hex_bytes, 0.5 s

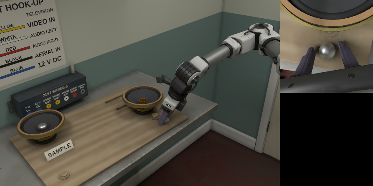R 69 634 913, -34 92 19, 47 -1 88, 50. Base. Camera 667, -2 49 87, 100 4 0

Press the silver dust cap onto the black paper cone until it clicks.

7FB80280B800800800C08800800800
